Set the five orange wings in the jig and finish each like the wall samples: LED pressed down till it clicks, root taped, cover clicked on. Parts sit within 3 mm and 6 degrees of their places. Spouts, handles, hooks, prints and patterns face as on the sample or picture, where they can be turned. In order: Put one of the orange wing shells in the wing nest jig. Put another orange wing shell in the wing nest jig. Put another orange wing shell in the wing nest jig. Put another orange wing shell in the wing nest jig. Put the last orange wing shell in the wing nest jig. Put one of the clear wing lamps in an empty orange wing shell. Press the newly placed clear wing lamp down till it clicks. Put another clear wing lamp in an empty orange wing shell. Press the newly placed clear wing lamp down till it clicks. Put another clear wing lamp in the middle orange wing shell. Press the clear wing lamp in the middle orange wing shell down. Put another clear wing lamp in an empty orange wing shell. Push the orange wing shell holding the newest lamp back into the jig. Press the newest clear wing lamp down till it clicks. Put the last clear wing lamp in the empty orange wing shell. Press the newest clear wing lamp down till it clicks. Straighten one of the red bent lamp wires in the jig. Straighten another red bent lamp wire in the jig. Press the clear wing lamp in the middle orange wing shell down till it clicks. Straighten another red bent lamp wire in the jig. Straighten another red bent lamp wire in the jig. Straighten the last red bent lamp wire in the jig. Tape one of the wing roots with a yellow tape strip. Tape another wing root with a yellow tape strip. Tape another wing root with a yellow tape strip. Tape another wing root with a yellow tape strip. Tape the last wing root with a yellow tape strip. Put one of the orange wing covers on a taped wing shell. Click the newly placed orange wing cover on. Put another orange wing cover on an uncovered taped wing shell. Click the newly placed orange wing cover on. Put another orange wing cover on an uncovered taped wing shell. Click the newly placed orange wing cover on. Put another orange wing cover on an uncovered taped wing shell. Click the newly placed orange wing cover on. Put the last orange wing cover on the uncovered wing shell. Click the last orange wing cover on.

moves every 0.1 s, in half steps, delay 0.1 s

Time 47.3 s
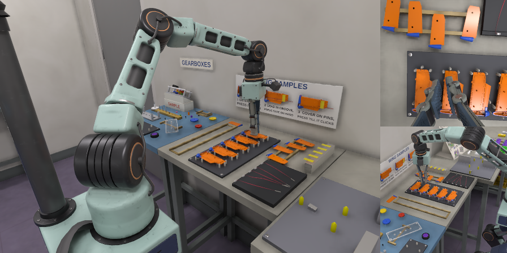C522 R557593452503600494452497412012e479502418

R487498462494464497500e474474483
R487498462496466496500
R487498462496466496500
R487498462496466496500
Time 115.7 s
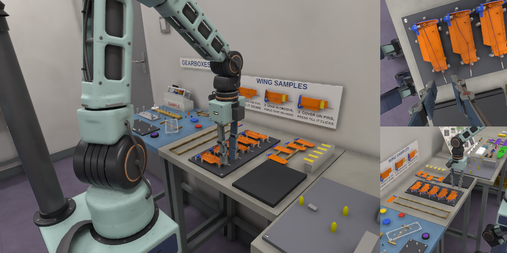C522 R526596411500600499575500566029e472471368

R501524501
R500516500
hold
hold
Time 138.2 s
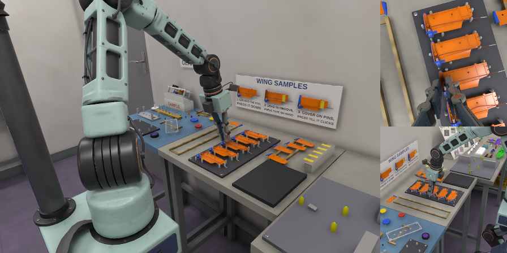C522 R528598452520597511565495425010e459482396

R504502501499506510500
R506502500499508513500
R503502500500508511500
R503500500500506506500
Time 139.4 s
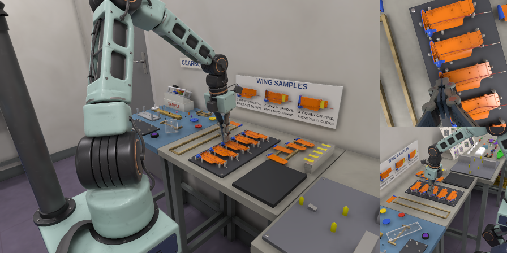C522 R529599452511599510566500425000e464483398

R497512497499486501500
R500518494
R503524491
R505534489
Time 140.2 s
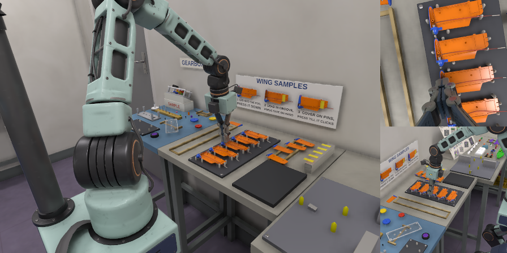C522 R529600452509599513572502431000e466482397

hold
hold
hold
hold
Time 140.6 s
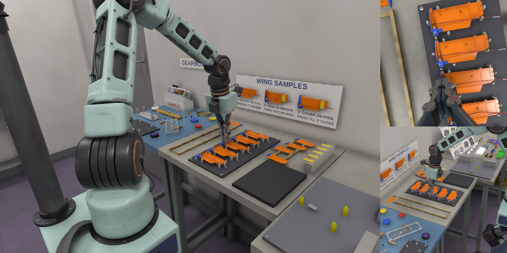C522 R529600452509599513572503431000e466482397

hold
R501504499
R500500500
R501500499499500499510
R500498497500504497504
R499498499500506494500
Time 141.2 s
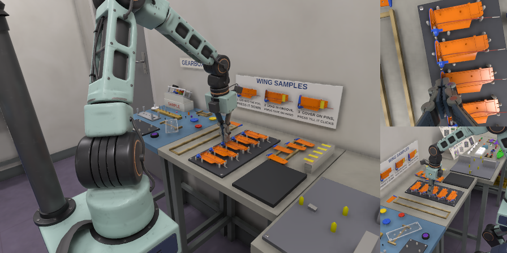C522 R529599452510599512572502431006e466482397

R496496501498508490500
R497494500498508490500
R497494497500508492500
R499496499498506493500
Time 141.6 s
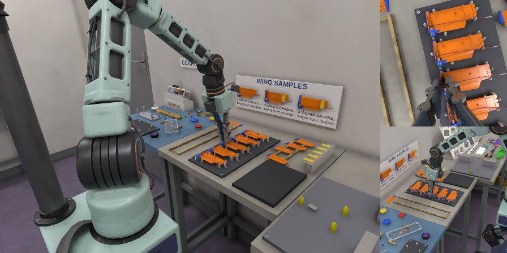C522 R529599452516598511568497426010e462482396

hold
hold
hold
hold
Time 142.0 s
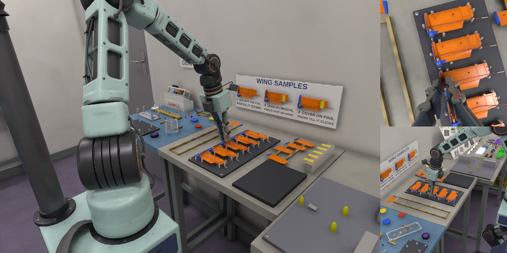C522 R528598452519598510566495425010e460482396

R501502499500500506490
R501502499500500508500
R503502500500500511500
R500502500500500511500
hold
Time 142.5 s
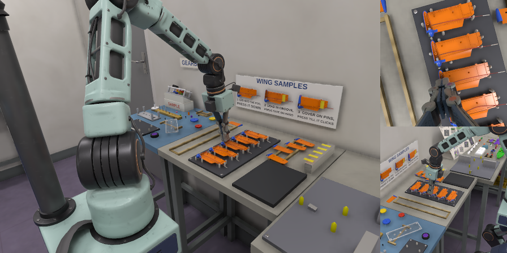C522 R529598452513599510566499425000e463482397

R500502500
R500504500
R500508500
R499510499
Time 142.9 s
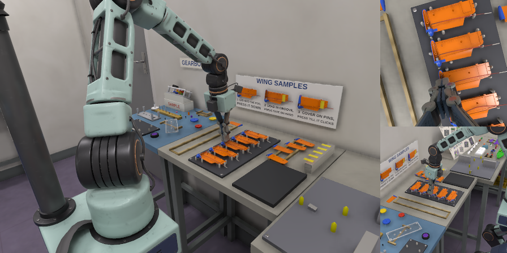C522 R529599452511599510566500425000e464482397

R500510497
R501514496
R503522491
R505530489
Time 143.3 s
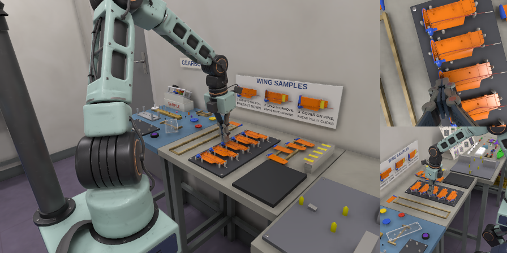C522 R529600452511599511566501425000e465482398

R505540486
R505542486
hold
R505542486493500499500
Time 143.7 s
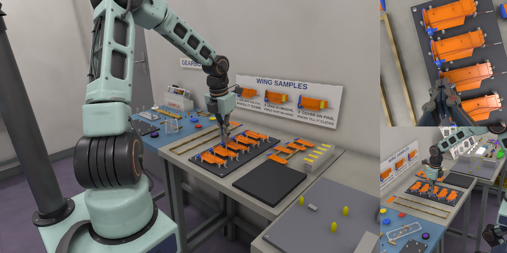C522 R529600452510599513566503425000e466482397

hold
hold
R504530490
R501520493
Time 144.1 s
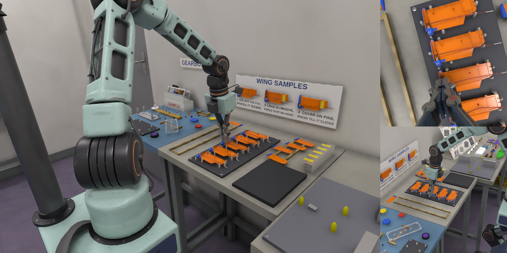C522 R529600452510599512566502425000e466482397

R501510496
R501502499
R501496499499502496500
R500494500500502492500
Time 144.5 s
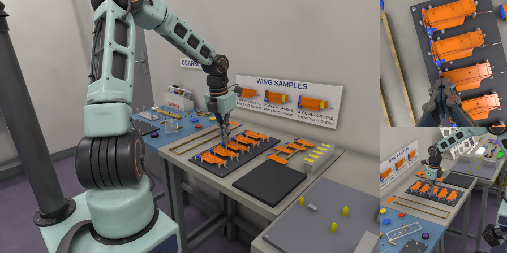C522 R529600452511599510566501425000e465483397

R497492503501500487500
R499494501501500487510
R499496501
hold
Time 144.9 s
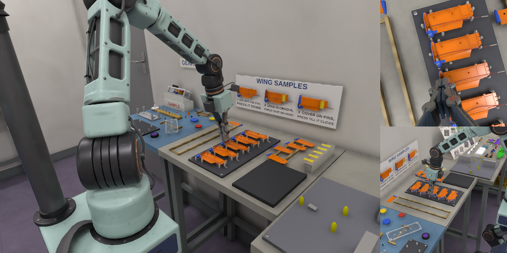C522 R529598452518598510566496425000e461482396

hold
hold
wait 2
R503488500500498500500
R507476498500492500520
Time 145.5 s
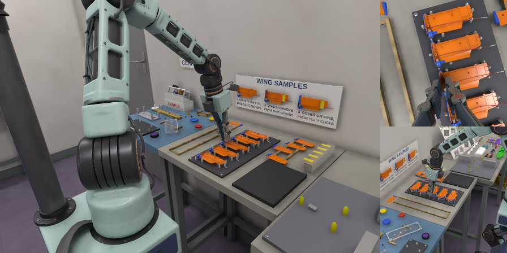C522 R529598452519598510565495425010e460481396

R510480493499482501500
R513492487497472503500e520492488
R515498484496466504500e525494491
R517500483496464504500e530496490
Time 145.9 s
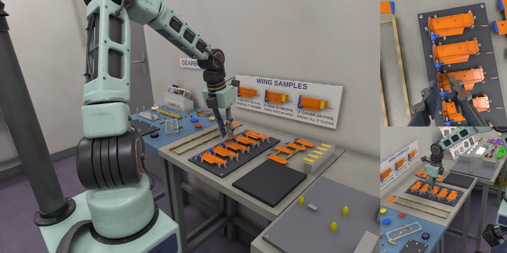C522 R531594451517598512575495434030e463480393

R517502483496464504500e531498491
R515502484496464504500e528498494
R515502484497464503500e527500495
R517502483497464503500
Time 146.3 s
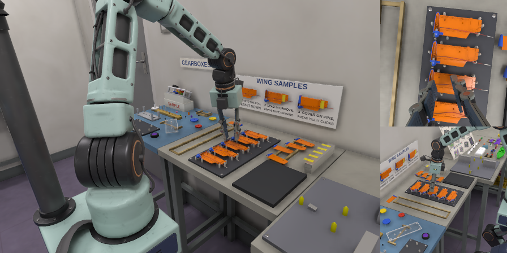C522 R534594447510599512590497457030e469479391

R515502481494464503500
R514502483494464503500
R515502484496464501500
R517500483496464501500
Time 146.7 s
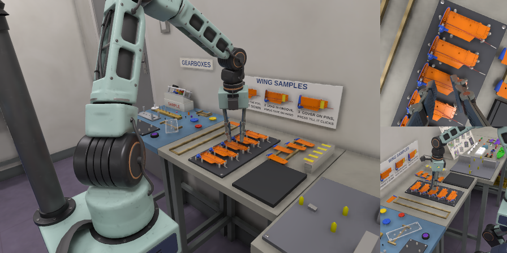C522 R538595443504599511599498483030e475479390

R517500483493464502500
R517502483494464500500
R515502484494464500500
R515502481494466500500
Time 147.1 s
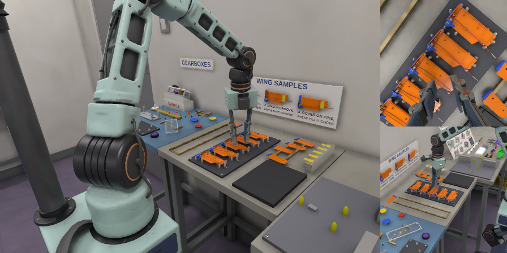C522 R541595440500600509599499511030e479480390

R517502483494466500500
R517502483494464500500
R517500483496464499500
R517500483496464499500
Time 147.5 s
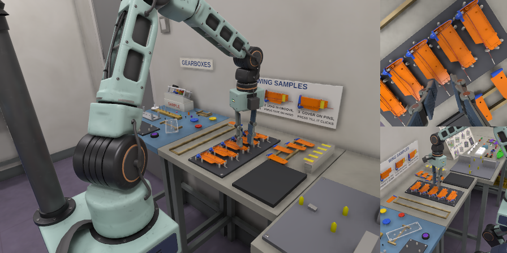C522 R545595436498600504593500538030e483481390

R514500483496466499500e507504504
R514502486496470499500
R510502490496476499500
R508502491496484499500
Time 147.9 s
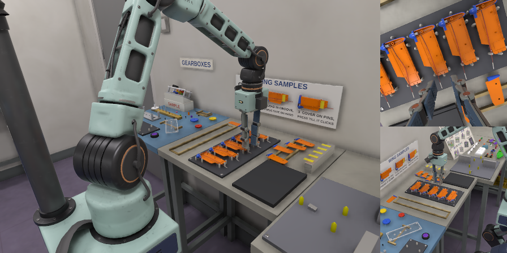C522 R548595432499600501580501560030e485481390

R504500496499492499500
hold
hold
hold
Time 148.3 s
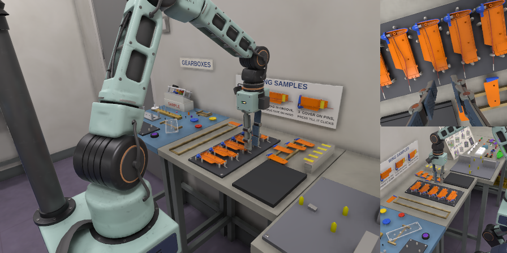C522 R549595431499600500575501566030e486482390

R493510496500500500488
R486520492
R490528493
R497528497
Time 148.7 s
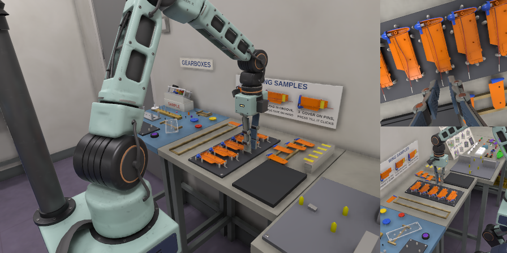C522 R547598430499600500575501566018e485481390

R499518499
hold
hold
R500500500500500500482
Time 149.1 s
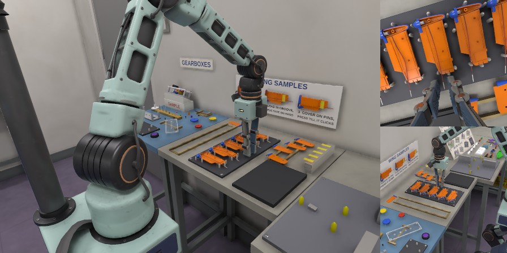C522 R547601430499600500575501566018e486482391

hold
hold
hold
hold
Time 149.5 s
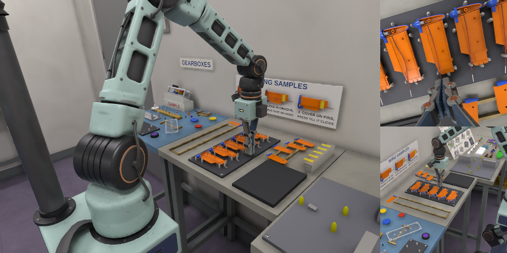C522 R547601430499600500575501566000e486482391

hold
hold
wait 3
R503498497
R507496493
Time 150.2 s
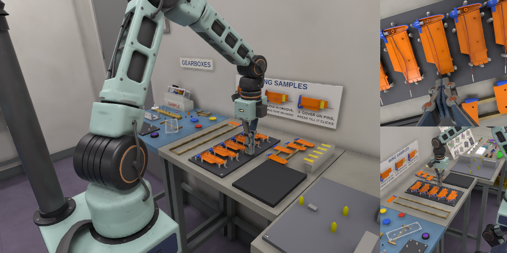C522 R547601430499600500575501566000e486482391

R508500491
R508504491
R503504497
R497502503
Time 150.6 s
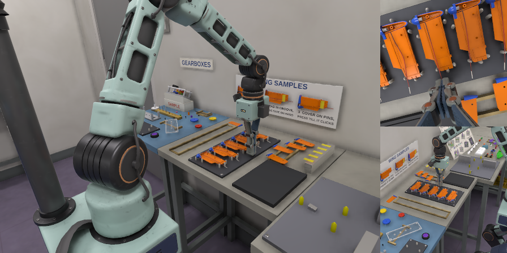C522 R548601428499600500575501566000e487482390

R496502504
R496502504
hold
R499500501
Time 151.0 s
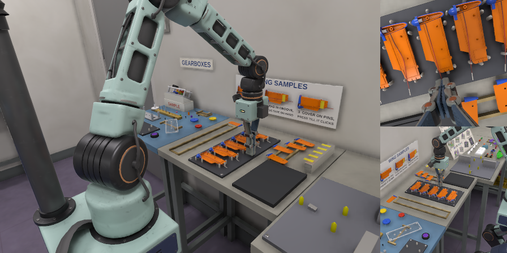C522 R548602429499600500575501566000e487482391

hold
hold
R500500500500500500530
hold
hold
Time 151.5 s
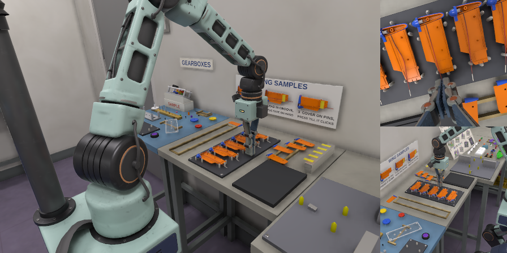C522 R548602429499600500575501566003e487482391

hold
hold
hold
R500494503
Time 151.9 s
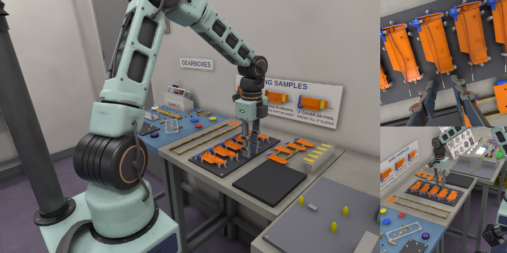C522 R548602429499600500575501566030e487482391

R503480506
R504472507
R504470507
R503478506
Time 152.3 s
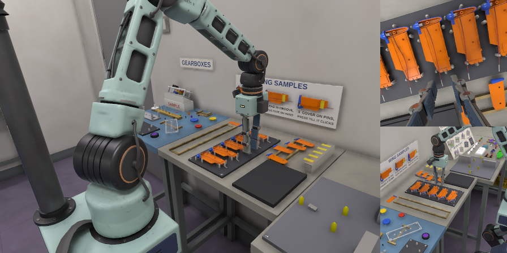C522 R548597431499600500575501566030e486482390

R501490501
hold
hold
R513502510500500500488
R527506524
